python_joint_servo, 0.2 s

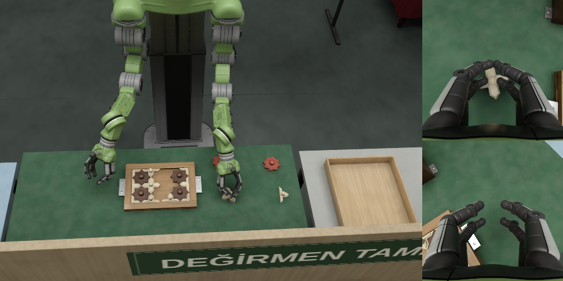R joints 10 -24 83 58 135 98 -98, 586 -355 108, 51 -35 -79, -57 -82 0, 28, tips 18 -22 146, 18 22 146, -18 22 146, -18 -22 146. L joints -6 -8 50 71 144 87 -101, 655 186 40, 65 11 -75, 17 -99 0, 0, tips 18 8 147, 18 -6 147, -18 -16 147, -18 16 147. Torso joints 683. Base. Camera 1506 -63 1674, -56 10 -82, 9 99 5
right.servo_j([0.182, -0.420, 1.455, 1.007, 2.361, 1.711, -1.713])
right.gripper.move(0.028)
right.move_thumb(0.018, -0.022, 0.146)
right.move_index(0.018, 0.022, 0.146)
right.move_middle(-0.018, 0.022, 0.146)
right.move_ring(-0.018, -0.022, 0.146)
left.servo_j([-0.097, -0.135, 0.869, 1.244, 2.515, 1.517, -1.755])
left.gripper.move(0.000)
left.move_thumb(0.018, 0.008, 0.147)
left.move_index(0.018, -0.006, 0.147)
left.move_middle(-0.018, -0.016, 0.147)
left.move_ring(-0.018, 0.016, 0.147)
torso.move(0.683)
base.move(0.000, 0.000, 0.000)

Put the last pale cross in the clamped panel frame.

left.servo_j([-0.098, -0.136, 0.883, 1.248, 2.507, 1.538, -1.764])
left.move_thumb(0.018, 0.005, 0.145)
left.move_index(0.018, 0.000, 0.144)
left.move_middle(-0.018, -0.009, 0.144)
left.move_ring(-0.018, 0.009, 0.144)
